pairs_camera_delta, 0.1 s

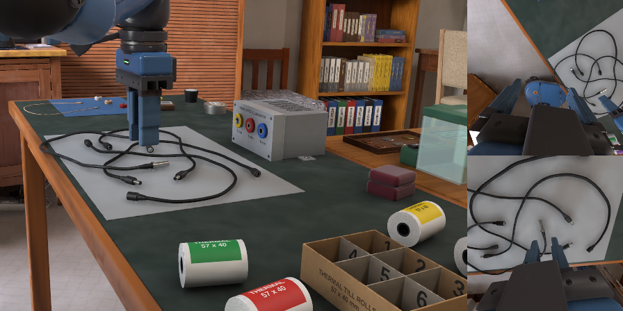R -133 -31 812, -4 96 27, 54 25 -81, 26. L -350 -204 929, -4 96 27, 95 12 -28, 94. Camera 251, 4 -96 -27

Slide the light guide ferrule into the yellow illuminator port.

R: position x=-2 y=+3 z=+2 rotation rx=+0.0 ry=-0.1 rz=+0.5 | L: position x=+1 y=+0 z=+0
